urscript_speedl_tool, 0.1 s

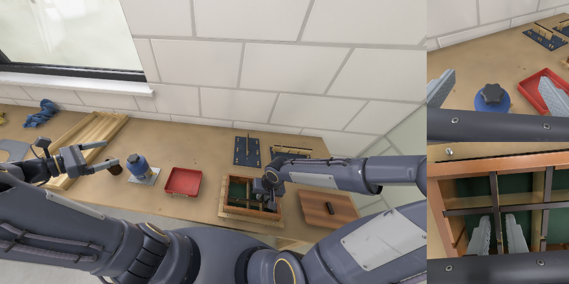R 212 621 244, 1 100 0, -99 1 16, 20. L -392 419 334, 65 36 67, 70 3 -71, 110. Base. Camera 671, 0 74 68, 100 0 0

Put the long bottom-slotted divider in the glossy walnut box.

speedl(in_tool([-0.009, 0.003, -0.119, 0.00, 0.00, 0.00]), a=5) # right
rq_move(209) # right
speedl(in_tool([0.000, 0.000, 0.000, 0.00, 0.00, 0.00]), a=5) # left
rq_move(0) # left
set_base([0.000, 0.000, 0.00])
